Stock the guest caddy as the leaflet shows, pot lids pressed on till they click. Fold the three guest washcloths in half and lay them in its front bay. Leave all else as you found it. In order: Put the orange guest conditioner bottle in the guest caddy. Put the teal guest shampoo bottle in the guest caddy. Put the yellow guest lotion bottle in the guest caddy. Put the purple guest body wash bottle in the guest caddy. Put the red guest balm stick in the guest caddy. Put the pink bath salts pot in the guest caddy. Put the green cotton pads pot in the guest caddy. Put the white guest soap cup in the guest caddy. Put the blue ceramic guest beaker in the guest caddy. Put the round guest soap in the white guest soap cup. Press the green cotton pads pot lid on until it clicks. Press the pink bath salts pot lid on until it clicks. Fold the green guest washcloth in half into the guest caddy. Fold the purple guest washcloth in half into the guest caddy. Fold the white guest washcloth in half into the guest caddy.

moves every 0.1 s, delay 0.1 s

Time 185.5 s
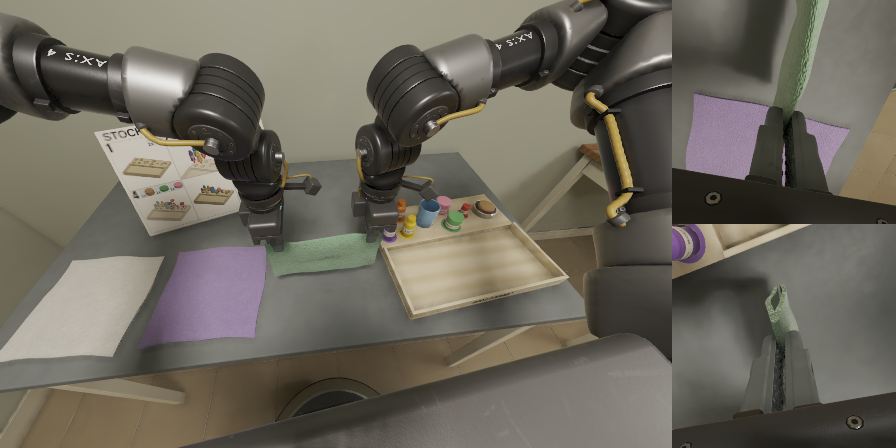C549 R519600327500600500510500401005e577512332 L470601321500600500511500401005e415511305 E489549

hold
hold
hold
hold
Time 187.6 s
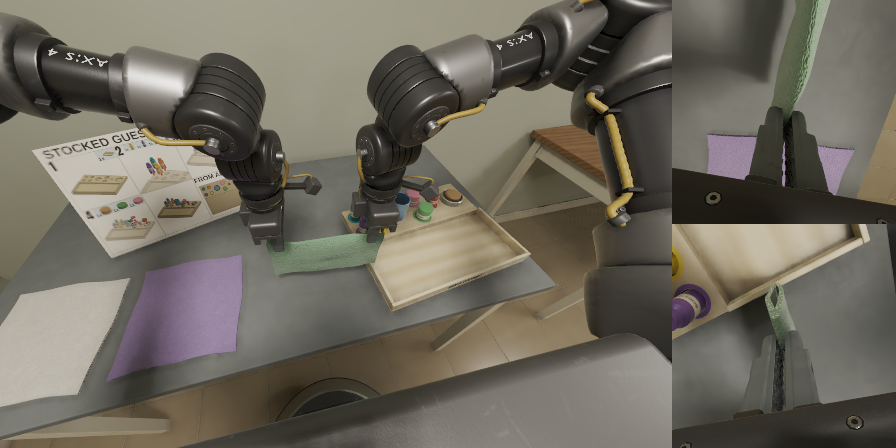C549 R519600326500600500511500401005e581512330 L471600321500600500511500401004e417511307 E489549

R500499500500501500500 L500500500 B500500424
B500500426
B500500433
R500500499 B500500442
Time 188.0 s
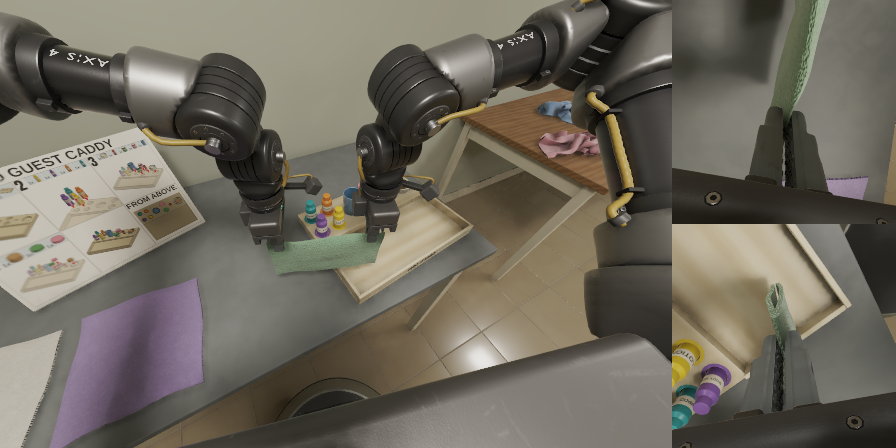C549 R519600327500600499510500401005e580512330 L471600321500600500511500401005e417511307 E489549

B500500454
L498500499 B500500466
R498500500 B500500481
Re498497498
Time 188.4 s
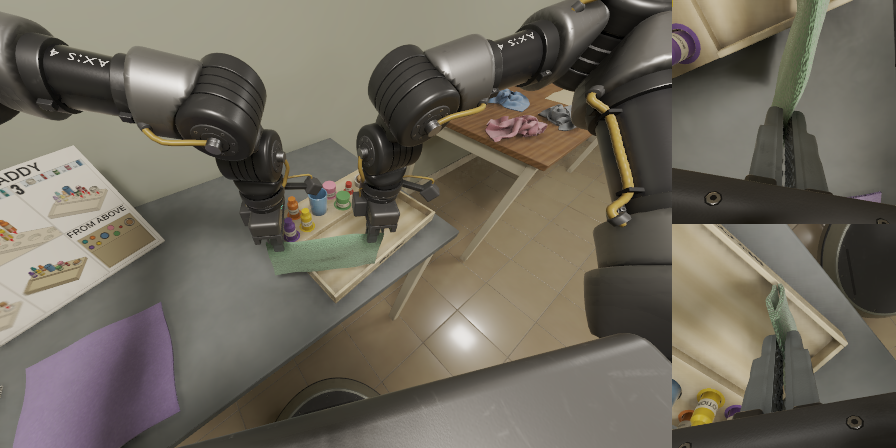C548 R519600327500600500510500401005e578512332 L470600321500600500511500401005e415511306 E489549

L498500500
hold
R499499500500500500500
hold
